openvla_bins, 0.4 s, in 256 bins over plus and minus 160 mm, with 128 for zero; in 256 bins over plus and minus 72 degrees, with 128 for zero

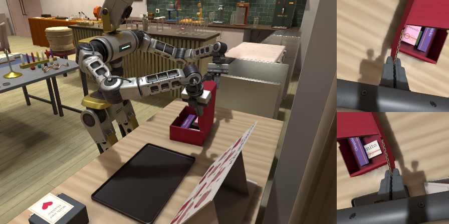R 133 1 1031, 23 65 72, 85 24 -48, 2. L 260 -138 1315, -8 99 6, -98 -9 19, 2. Base. Camera 1445, 0 -89 -45

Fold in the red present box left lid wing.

106 119 153 128 190 152 1 94 131 127 124 70 95 0 128 128 128
